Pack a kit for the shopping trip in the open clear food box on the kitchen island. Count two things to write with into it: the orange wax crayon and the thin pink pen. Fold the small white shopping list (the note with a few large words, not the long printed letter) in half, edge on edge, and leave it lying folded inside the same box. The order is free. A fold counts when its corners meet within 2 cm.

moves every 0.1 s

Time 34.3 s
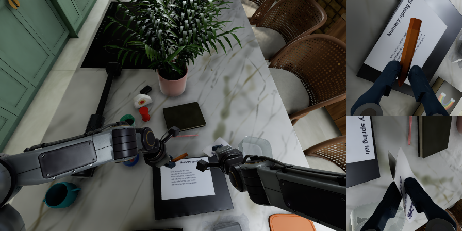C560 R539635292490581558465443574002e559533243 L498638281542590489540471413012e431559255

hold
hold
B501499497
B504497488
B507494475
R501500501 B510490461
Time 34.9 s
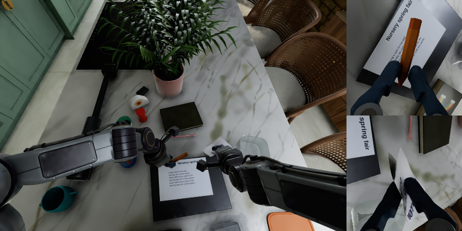C560 R540635292491581558466443575002e560533243 L500638281542590489539471413012e432559257

B512486449
B514484439
B516482431
B518480425
B519479423
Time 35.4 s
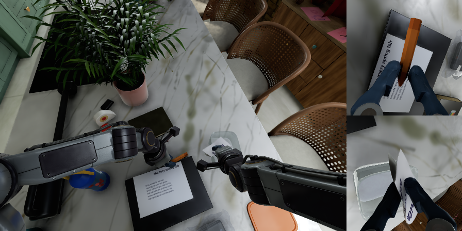C559 R544631295492581558468443575002e563529247 L504633286542590488538471412012e435555263

B518479423
B517480425
B516482430
B515484438
B513486448
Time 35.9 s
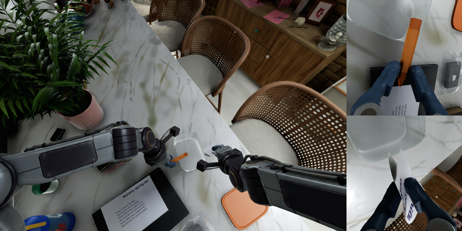C559 R542634290491581558467443575002e561533241 L501637280542590488538471412012e433559257

B510489459
B507493471
B503496485
hold
hold
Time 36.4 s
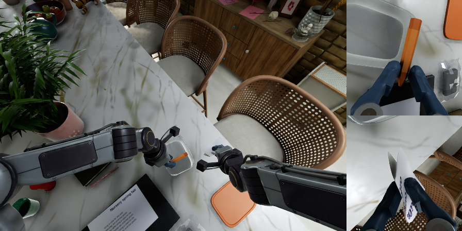C560 R535634288490581558465443574002e556532240 L495636278542590489540471413012e427558253

hold
hold
hold
R499500500 L500500501
R494500500 L499500505
